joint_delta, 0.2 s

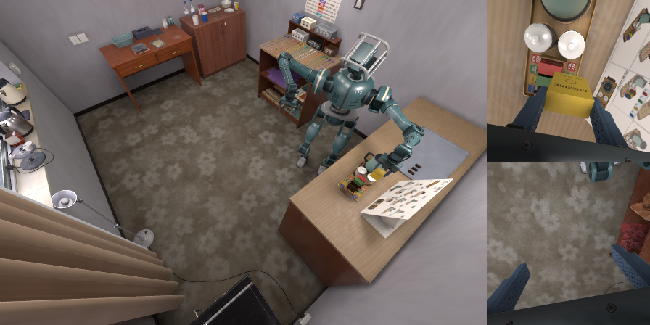R joints -7 111 12 128 109 -81 40, 325 -342 204, 0 0 -100, 0 100 0, 110. L joints 88 48 -68 69 81 -109 -2, 547 372 227, 0 0 -100, 36 93 0, 55. Torso joints 366. Base. Camera 1489 2 1298, -45 -30 -84, -52 86 -3

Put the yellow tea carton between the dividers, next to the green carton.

R500500500500501500500500 L496423487435480530509495 B500500500
